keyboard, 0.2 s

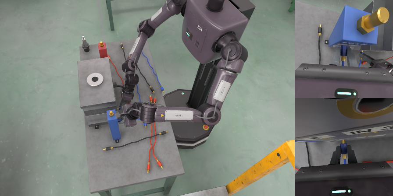R -142 1281 738, -32 86 -40, -20 35 92, 17. L -126 1153 582, -51 85 16, -18 -28 94, 17. Base. Camera 1348, 1 85 53, 100 -1 0

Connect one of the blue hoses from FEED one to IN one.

R> d5 f1 q1 x17 L> d5 w1 x17 B 2 0 -0.1
